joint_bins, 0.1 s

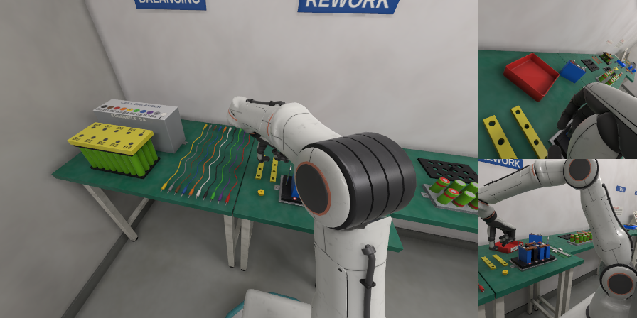R joints -30 21 91 -68 91 81, 623 162 90, 2 -4 -100, 43 -90 4, 17, tips 24 40 154, 24 94 157, 9 62 105, -14 57 94, -30 55 84. Torso joints 353. Base. Camera 23 176 626, 72 16 -67, 22 -98 0

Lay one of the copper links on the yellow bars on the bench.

132 111 145 132 108 117 32 128 128 128 128 128 128 128 128 128 128 128 128 128 128 128 128 128 128 128
